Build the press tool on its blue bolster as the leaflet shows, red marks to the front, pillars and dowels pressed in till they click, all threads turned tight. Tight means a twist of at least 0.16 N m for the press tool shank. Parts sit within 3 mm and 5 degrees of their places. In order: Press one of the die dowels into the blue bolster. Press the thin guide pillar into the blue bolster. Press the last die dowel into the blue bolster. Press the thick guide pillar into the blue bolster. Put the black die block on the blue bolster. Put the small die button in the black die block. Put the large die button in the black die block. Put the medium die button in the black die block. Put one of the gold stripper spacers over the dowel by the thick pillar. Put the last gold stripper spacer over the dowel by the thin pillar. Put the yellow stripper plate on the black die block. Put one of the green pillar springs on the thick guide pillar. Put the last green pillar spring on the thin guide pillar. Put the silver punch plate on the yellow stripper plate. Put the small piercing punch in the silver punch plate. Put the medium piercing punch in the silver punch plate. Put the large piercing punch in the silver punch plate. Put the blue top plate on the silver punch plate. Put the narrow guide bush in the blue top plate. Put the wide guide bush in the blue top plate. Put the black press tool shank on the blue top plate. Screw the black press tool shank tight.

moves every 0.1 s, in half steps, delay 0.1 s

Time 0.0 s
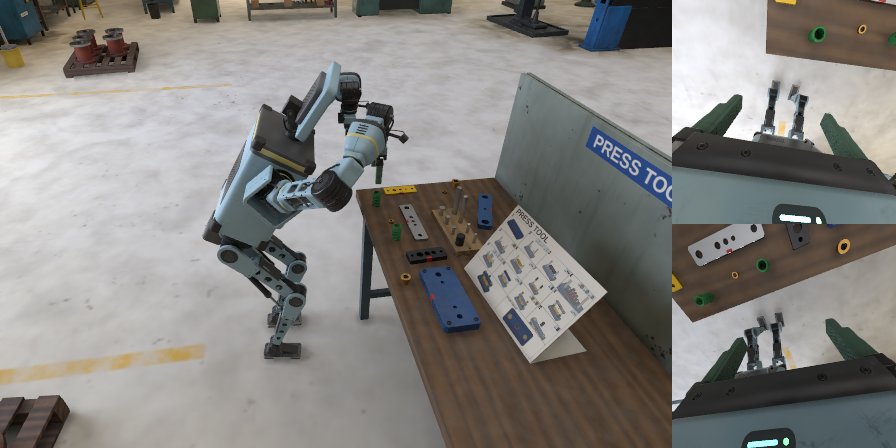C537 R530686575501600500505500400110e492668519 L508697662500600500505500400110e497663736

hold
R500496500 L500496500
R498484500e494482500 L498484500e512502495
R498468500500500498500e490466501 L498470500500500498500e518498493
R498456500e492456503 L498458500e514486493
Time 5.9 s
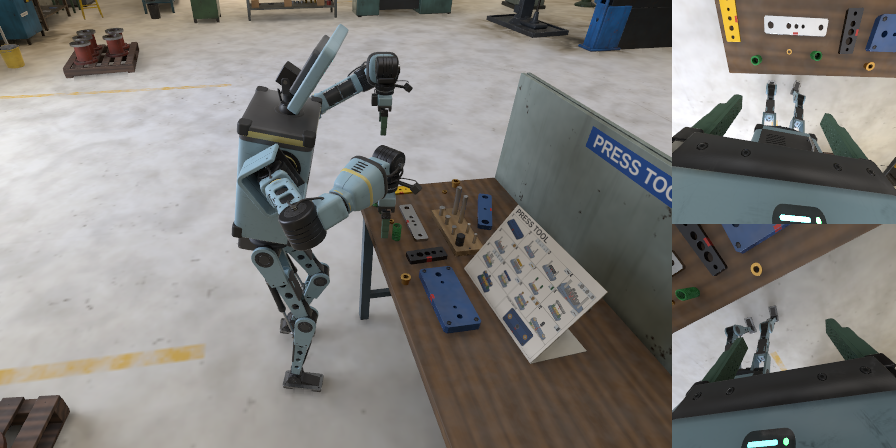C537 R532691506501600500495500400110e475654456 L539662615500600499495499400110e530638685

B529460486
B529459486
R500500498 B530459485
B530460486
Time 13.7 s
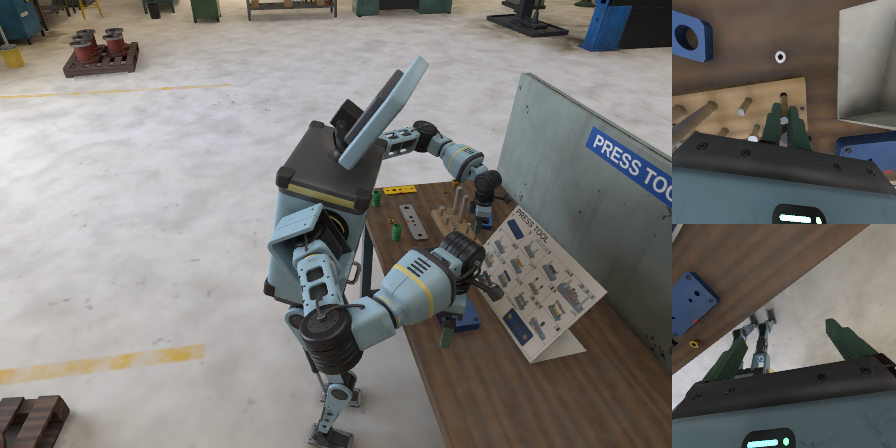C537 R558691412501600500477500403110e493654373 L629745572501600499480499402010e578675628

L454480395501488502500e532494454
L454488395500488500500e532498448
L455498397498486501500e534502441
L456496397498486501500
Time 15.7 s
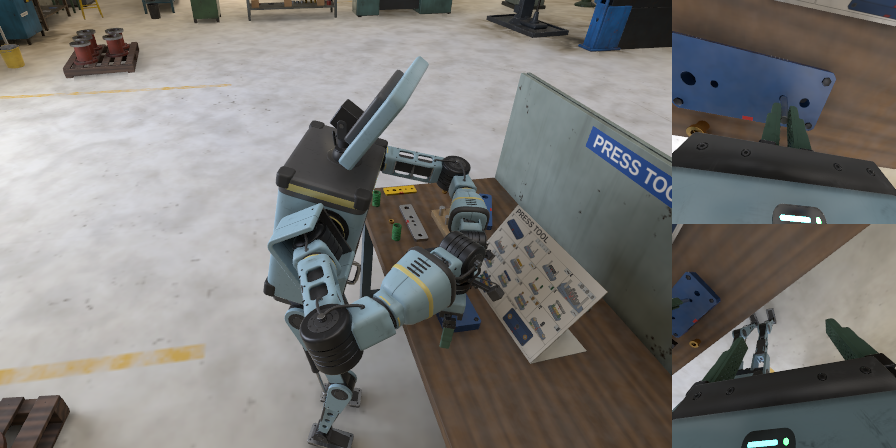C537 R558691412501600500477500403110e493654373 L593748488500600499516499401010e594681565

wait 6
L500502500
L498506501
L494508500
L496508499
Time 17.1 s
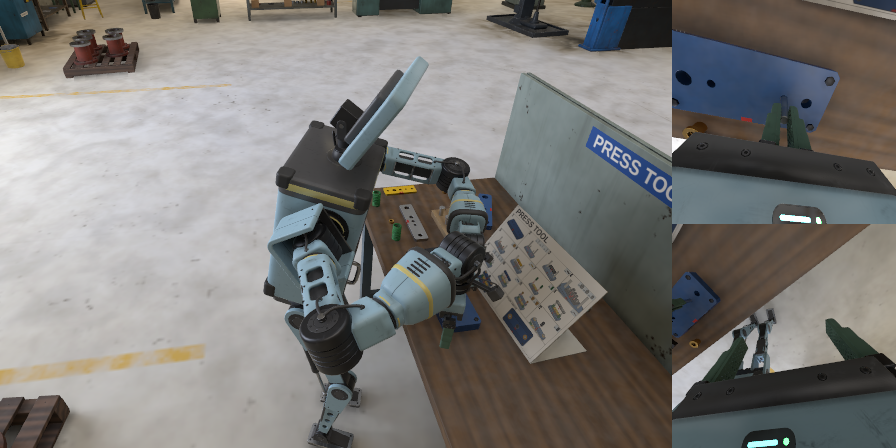C537 R558691412501600500477500403110e493654373 L592750488500600499516499401010e594682565

L500510500
L500510500
L500514500
L500516500
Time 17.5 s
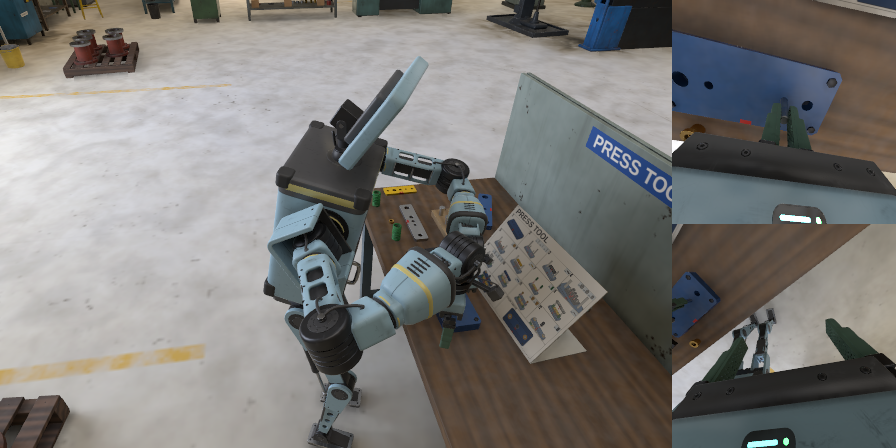C537 R558691412501600500477500403110e493654373 L592752488500600499516499401011e593683565

L500516500
L500516500
L500518500
L500520500
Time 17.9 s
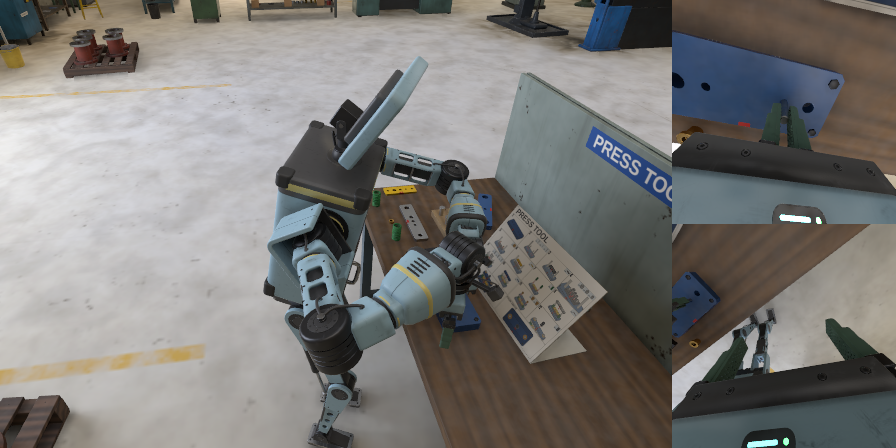C537 R558691412501600500477500403110e493654373 L592754488500600499516499401011e593684565

L500524500
L500524500
L500524500
L500530500
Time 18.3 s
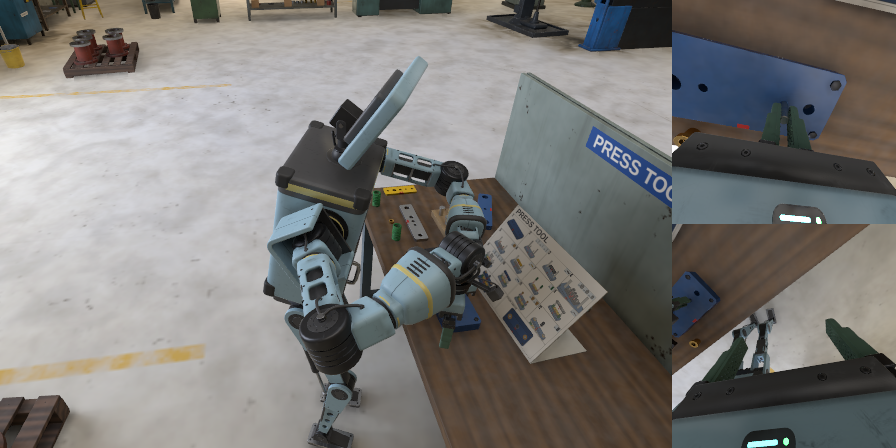C537 R558691412501600500477500403110e493654373 L592755488500600499516499401011e593685564

L500534500
L500536500500500500500
L500538500
R504502499 L504502499
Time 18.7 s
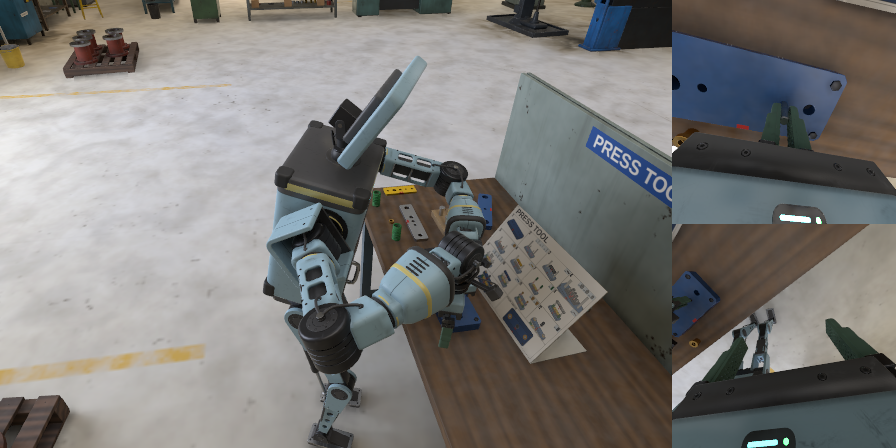C537 R557691412501600500477500403110e493654373 L592756488500600499517499401011e593686564

L502502499
hold
hold
hold
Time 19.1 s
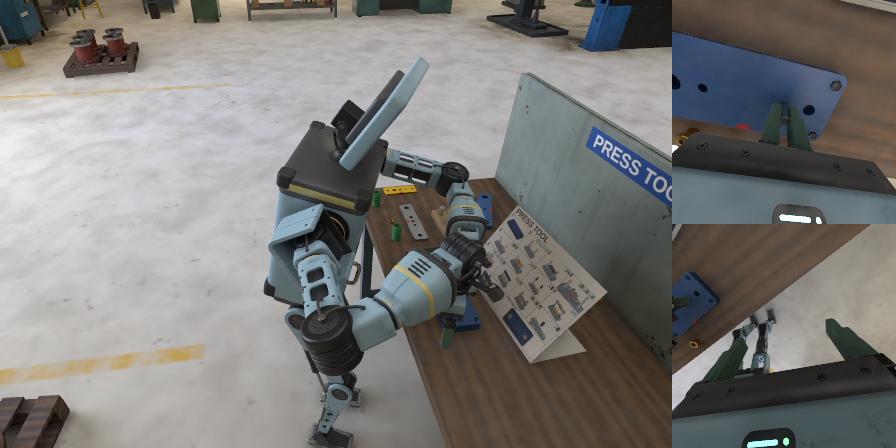C537 R558691412501600500477500403110e493654373 L592756488500600500516500401011e593686564

hold
L500502500500500500510
hold
hold
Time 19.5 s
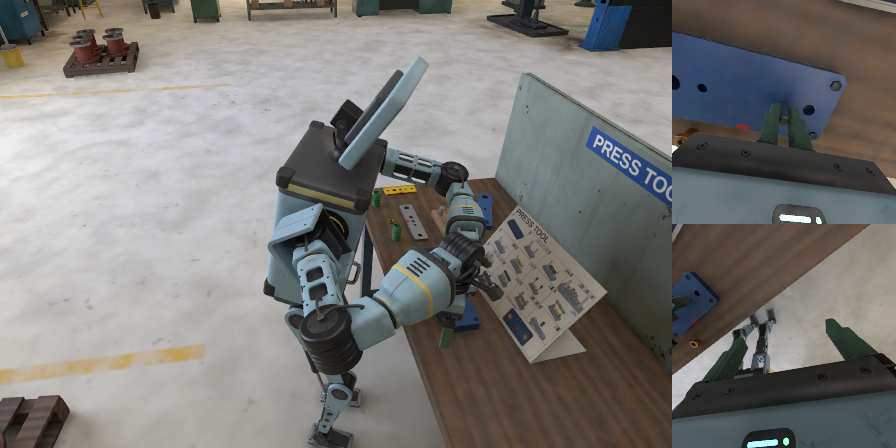C537 R558691412501600500477500403110e493654373 L592756488500600499516499401020e593686564

hold
L500498500
L500486500
L500470500
L500444500
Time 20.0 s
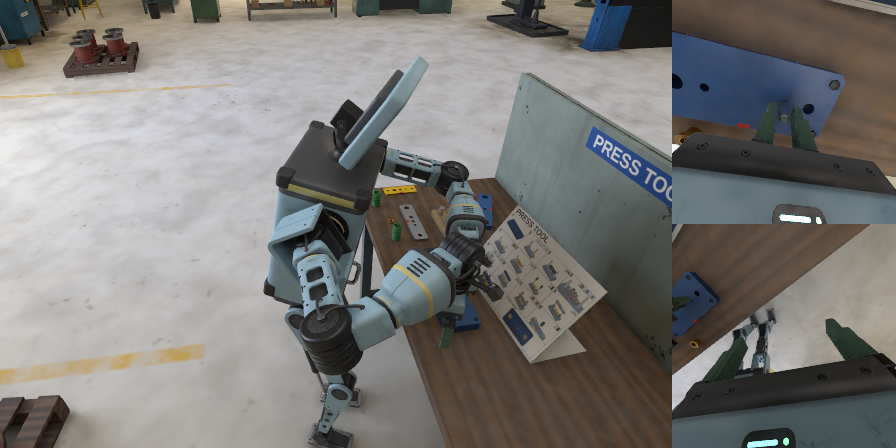C537 R558691412501600500477500403110e493654373 L592754488500600499516499401021e593685565

L503424508500500500514
L512426545e511454547
L523444583e510460586
L529462604e503474603
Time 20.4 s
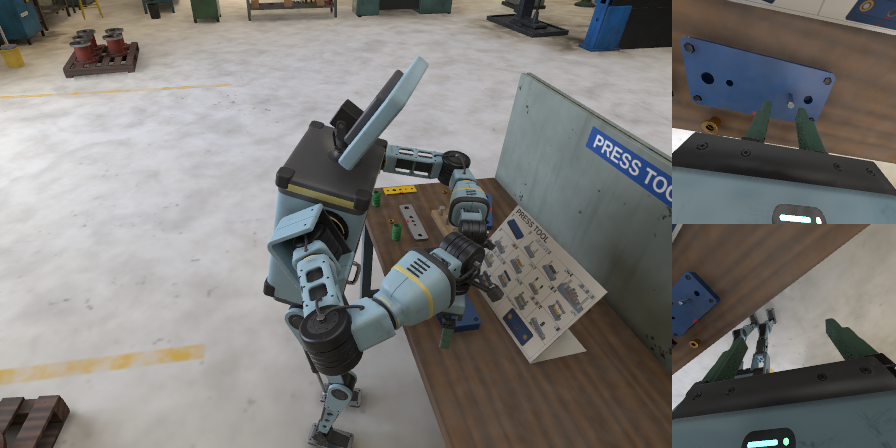C537 R558691411501600500477500403110e493654373 L594739494501600499516499401035e595678569

L528474607e497484603
L526478603e490484601
L526480601e483486600
L528478602e475486596
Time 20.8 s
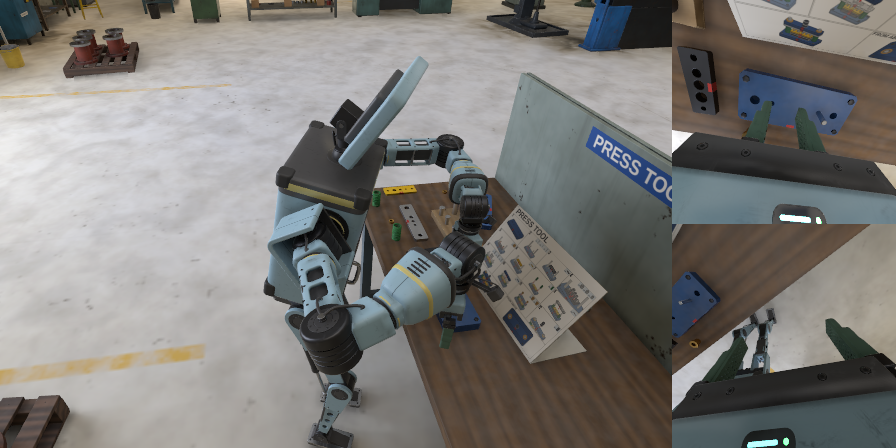C537 R558691412501600500477500403110e493654373 L600733517501600499516499401035e594673592

R500500500 L529480604e470488594
L529480604e465488591
L528480602e461488586
L528478602
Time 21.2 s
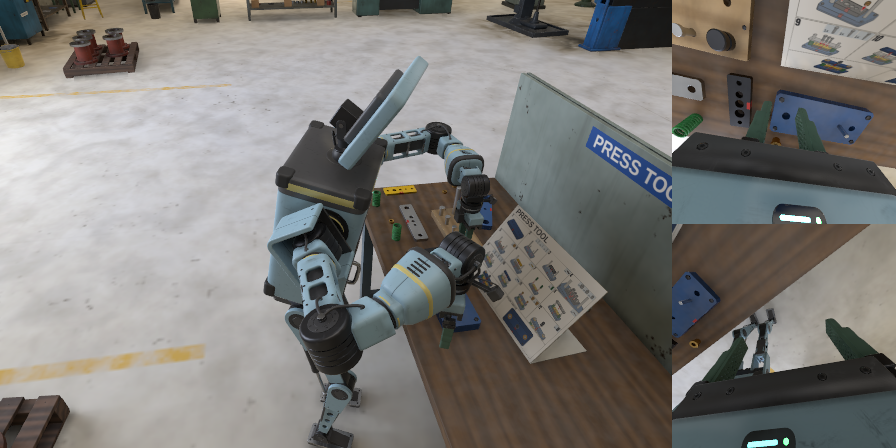C537 R558691412501600500477500403110e493654373 L606729539501600499516499401035e588670612

L528478602
L527480605
L529478604
L528478602
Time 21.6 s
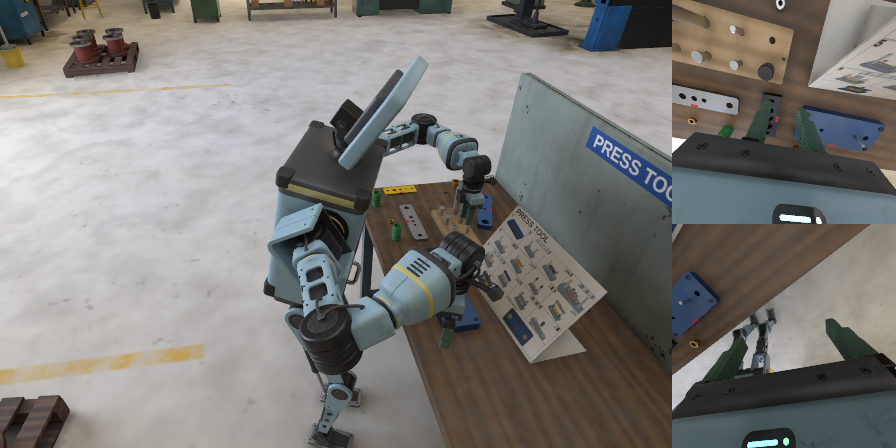C537 R558691412501600500477500403110e493654373 L612724561501600499516499401035e577669629

L528478602
L528478602e454490542
L529480604e458490536
L529480604501500502500e462494531
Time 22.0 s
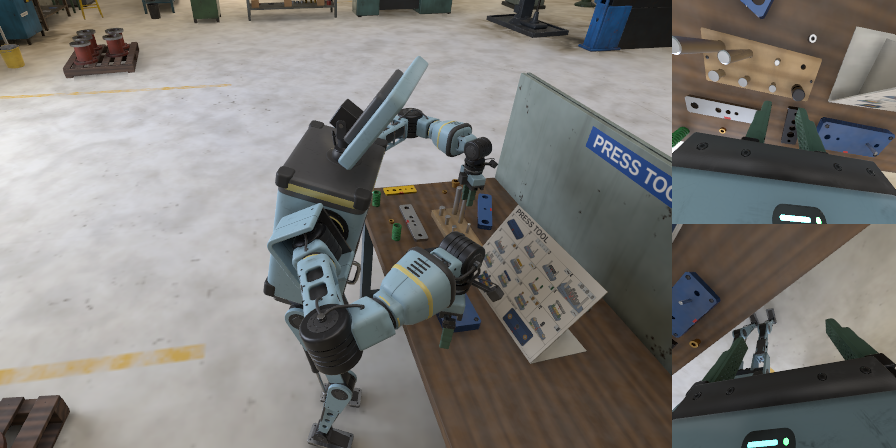C537 R558691412501600500477500403110e493654373 L618719583501600499516499401035e567667640

L528488601e468500524
L525508580
L517538558
L507546531
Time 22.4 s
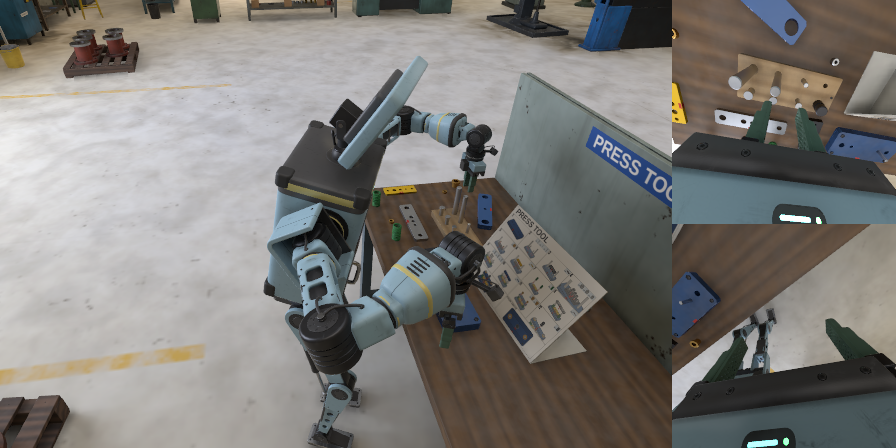C537 R558691412501600500477500403110e493654373 L623719603500600499516499401035e559667646

L504534511
L501520502
hold
hold
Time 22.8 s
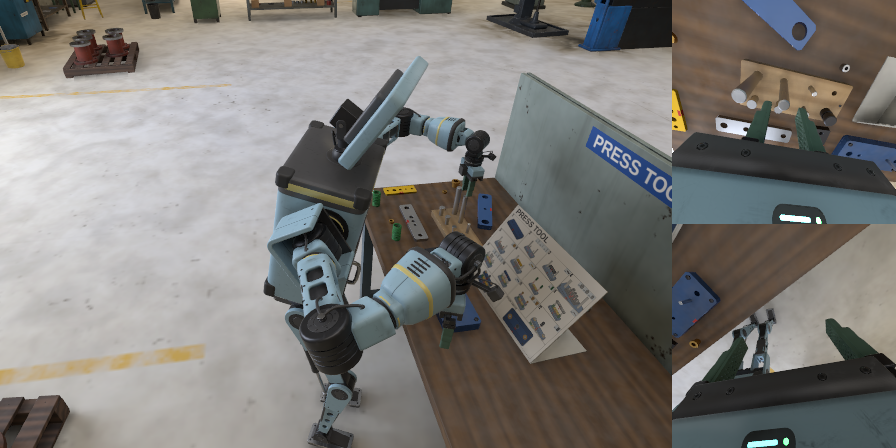C537 R558691412501600500477500403110e493654373 L624725605500600499516499401035e558669647

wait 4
L500510500
L500522500
L502536499
L502542499
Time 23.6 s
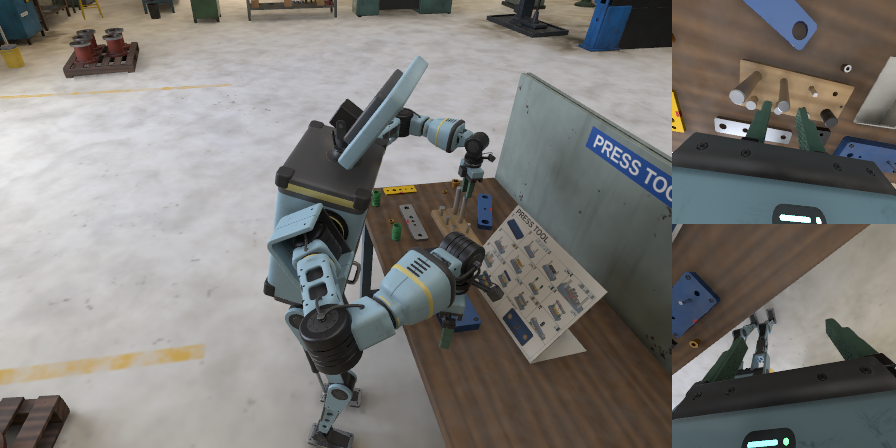C537 R558691412501600500477500403110e493654373 L624727605500600499516499401035e558670647

L500540500
L500528500
L500514500
L500504500
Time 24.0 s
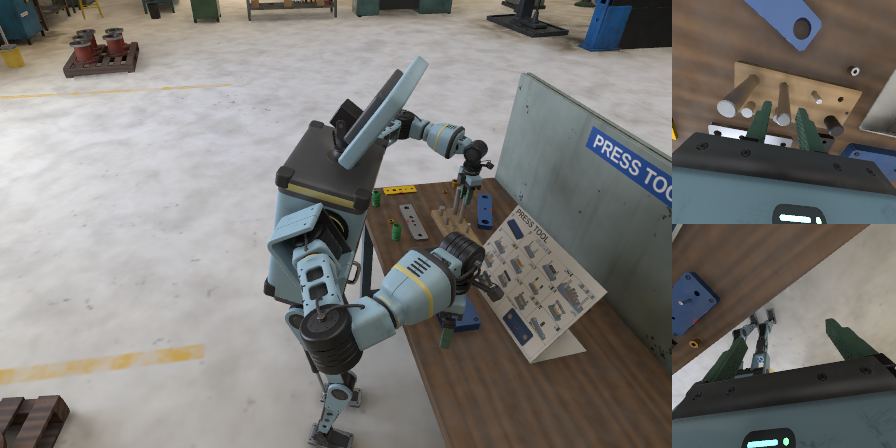C537 R558691412501600500477500403110e493654373 L624735605500600499516499401035e559672646

hold
L500500500500498500465
hold
hold
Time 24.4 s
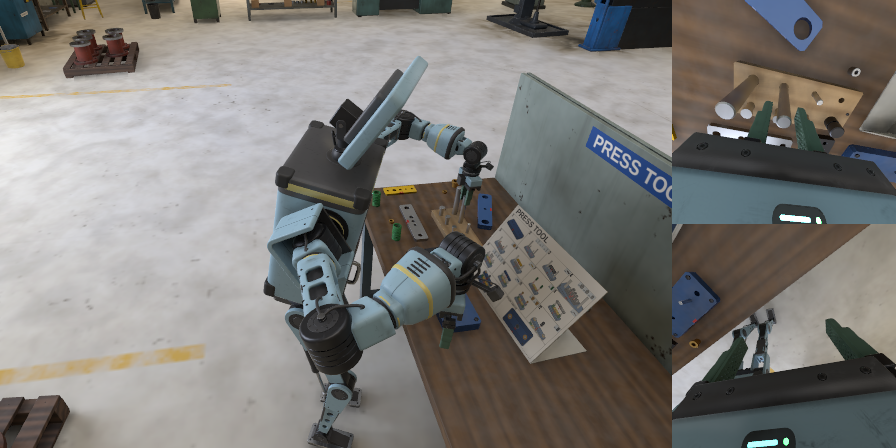C537 R558691412501600500477500403110e493654373 L624736605500600499517499401025e559672646

hold
L500498500
L500486500
L500468500
L500436500
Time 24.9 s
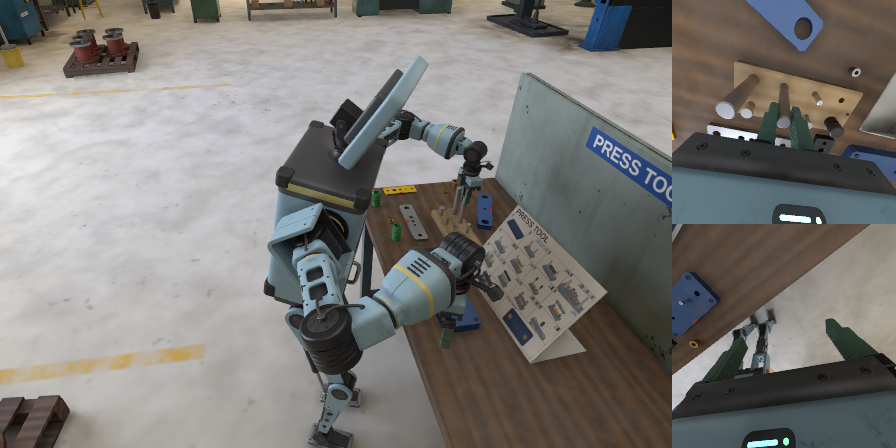C537 R558691412501600500477500403110e493654373 L624735606500600499517499401018e559672646

L500412494
L492406467e509474495
L485418435e519474487
L478444410e532480476
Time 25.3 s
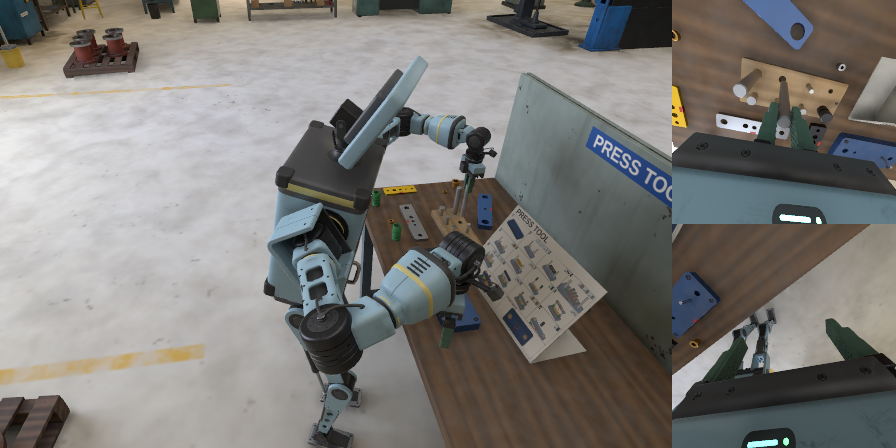C537 R558691412501600500477500403110e493654373 L623719603500600499517499401018e559668646

L478468397e538486469
L474490392e544492463
L474496392e546494458
L474496392e548492451
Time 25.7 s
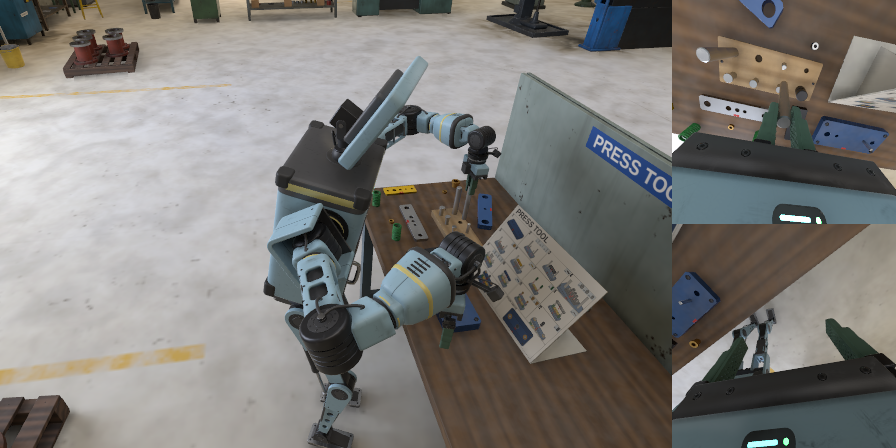C537 R558691412501600500477500403110e493654373 L619711582500600499517499401018e567665640

L473496391e552492443
L473496391e552492437
L474498392e552492430
L476494392e548490426
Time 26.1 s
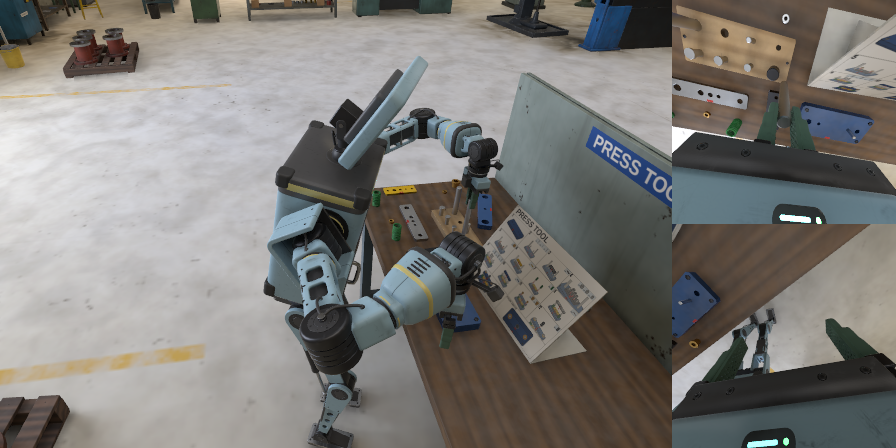C537 R558691412501600500477500403110e493654373 L613711559500600500517500401018e578663628

L474496392e546492420
L473494391e542490415
L473498391e538492410
L476496392e532492406
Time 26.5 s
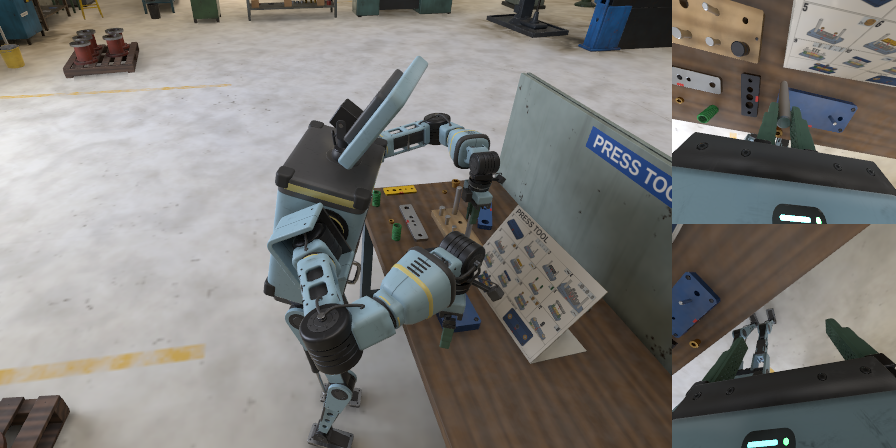C537 R558691412501600500477500403110e493654373 L607710536499600499517499401018e588661611

L476494392e527492403
L474496392e521492399
L474498392e514494397
L474496392499502498500e505494396
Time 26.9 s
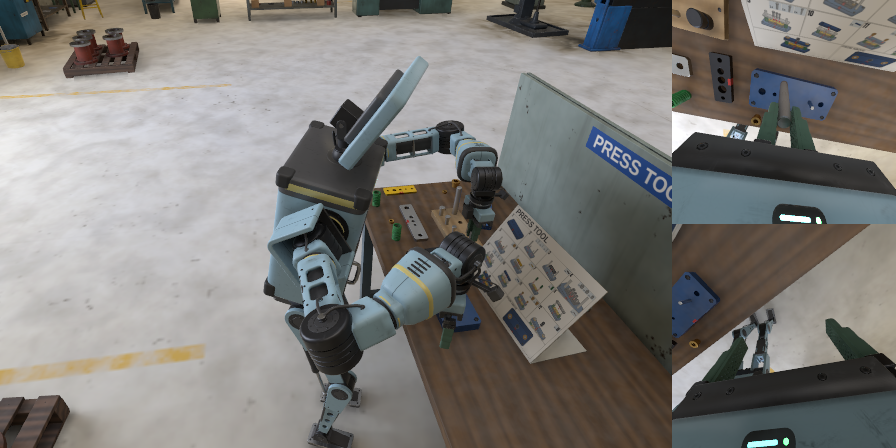C537 R558691412501600500477500403110e493654373 L602710512499600500517500401018e594660589

L474500392e499496396
L475516396e493506398
L479534406e490518408
L483560430e490532431
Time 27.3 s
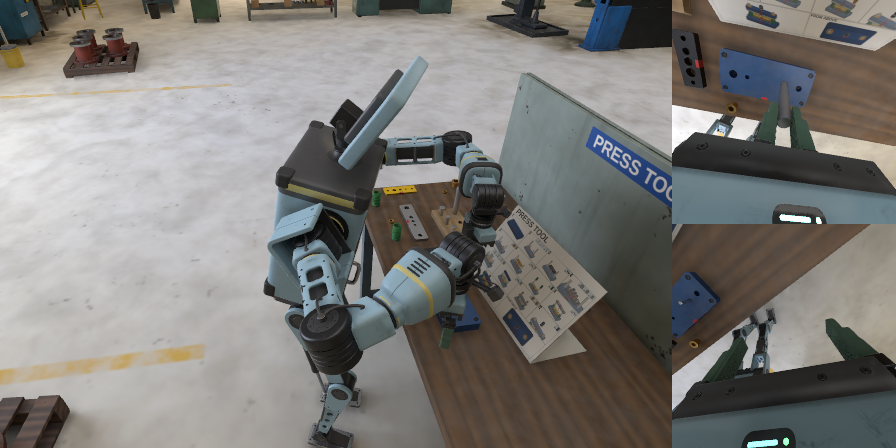C537 R558691412501600500477500403110e493654373 L596711489499600500516500401018e594659567

L489576457e493540458
L495566481e497534480
L501544496
R500500500 L500520500
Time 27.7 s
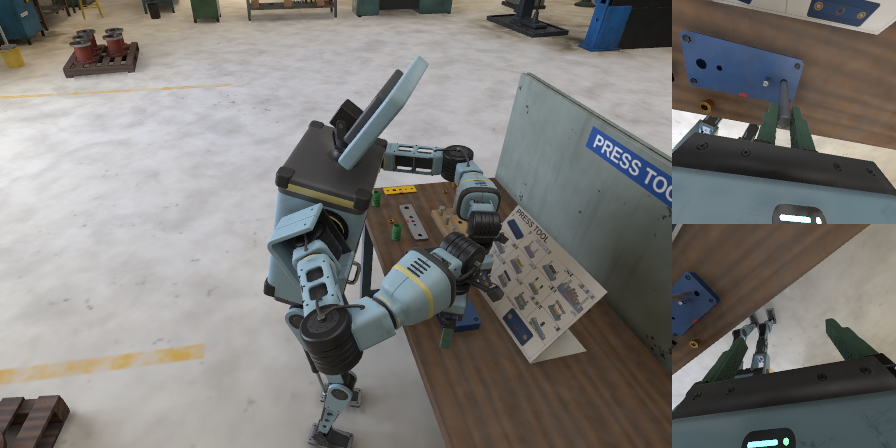C537 R558691412501600500477500403110e493654373 L594725478500600499516499401018e593666556

hold
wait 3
L501498502
hold
hold
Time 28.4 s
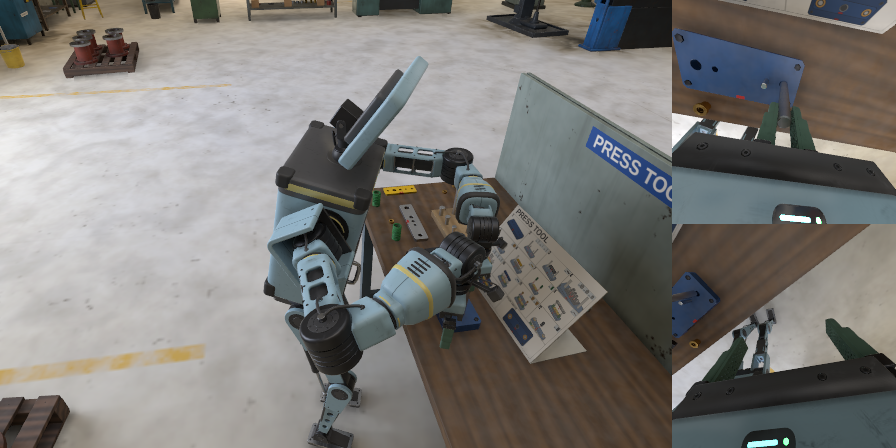C537 R558691412501600500477500403110e493654373 L594727478500600499516499401018e593668556

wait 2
L498502501
L496504501
L496508501501500502500
L498508501
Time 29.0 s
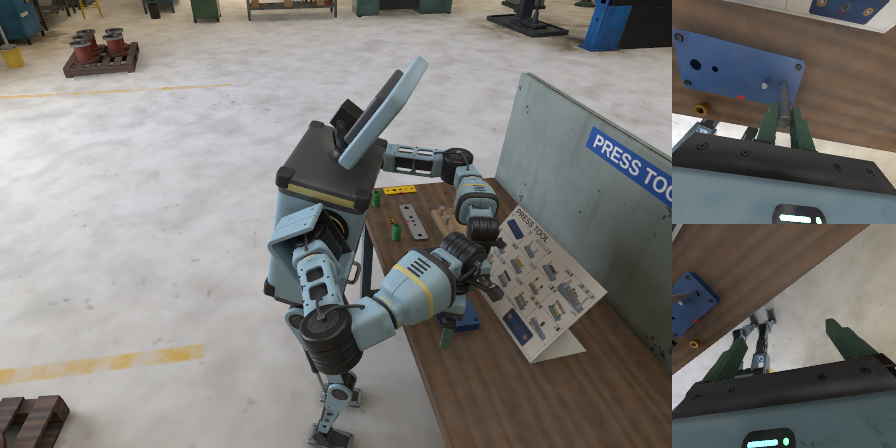C537 R558691412501600500477500403110e493654373 L593728478500600499516499401018e593668556

L498510501
L498508501
L498510501
L500510500
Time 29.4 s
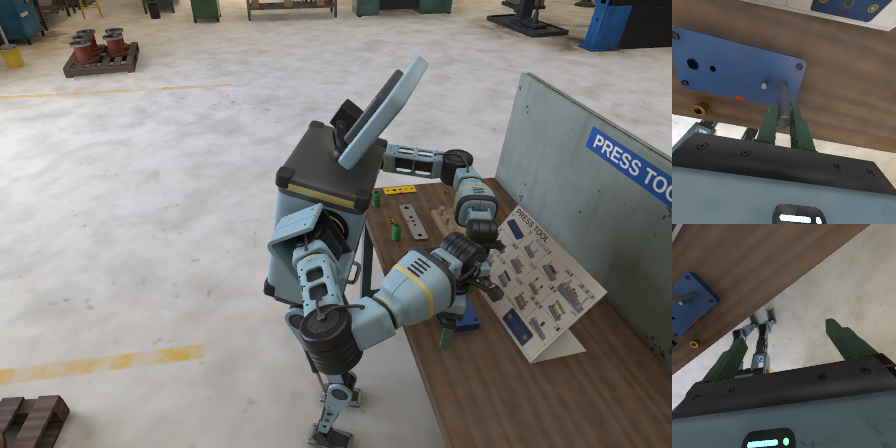C537 R558691412501600500477500403110e493654373 L593730478499600499516499401018e593670556

L500510500
L500508500
L500508500
L500510500
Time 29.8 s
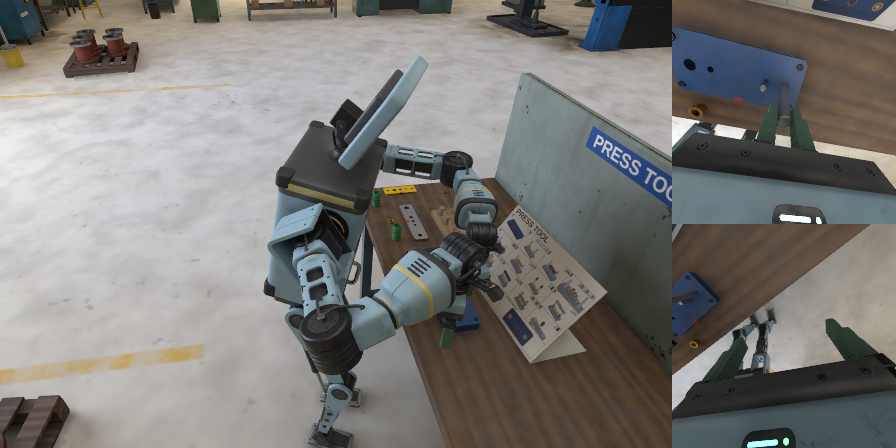C537 R558691412501600500477500403110e493654373 L593733478499600499516500401017e593671556

L500510500
L500510500
L500508500
L500512500
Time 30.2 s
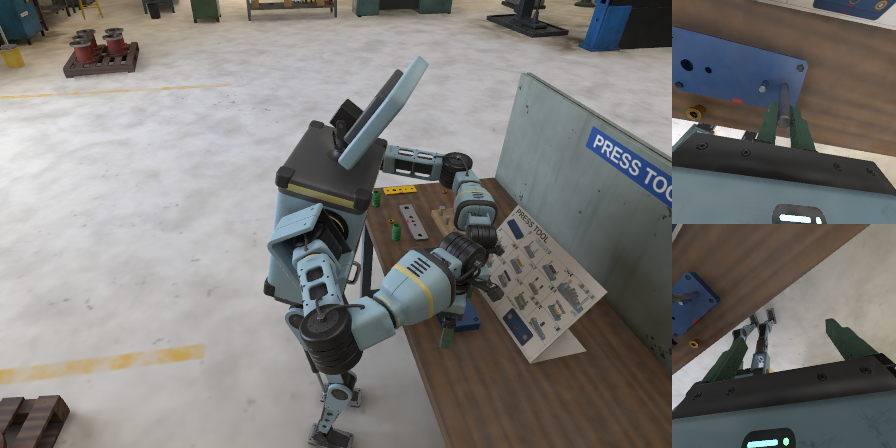C537 R558691412501600500477500403110e493654373 L593734478499600500516500401017e592672556

L501518502
L501522502
L501526502
L501532502
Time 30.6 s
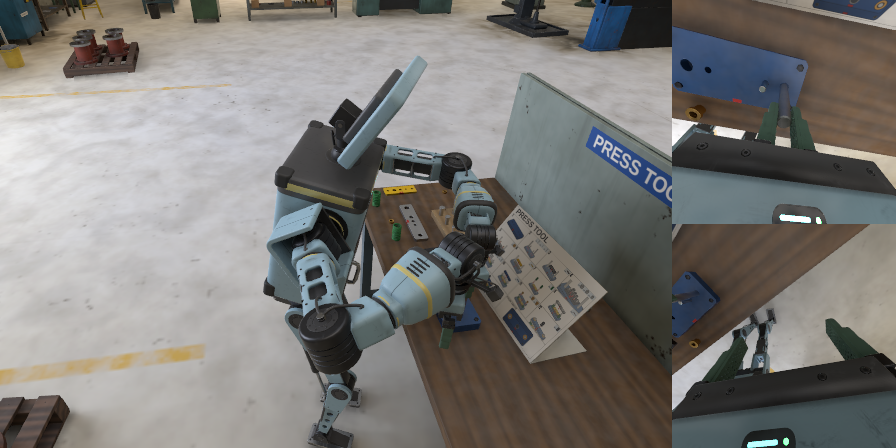C537 R558691412501600500477500403110e493654373 L593735478499600499516500401018e592672556

L501534502
L501538502
L500538500
L501536502
